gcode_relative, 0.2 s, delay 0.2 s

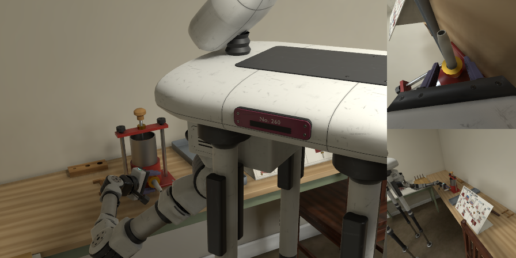R 741 -319 53, 1 -94 -35, 19 34 -92, 59. Base. Camera -330 824 894, 56 -74 -38, -81 -59 -5

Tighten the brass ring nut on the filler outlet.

G91 G1 X-0.4 Y-0.5 Z0.5 A0.0 B0.0 C0.0 S32.8
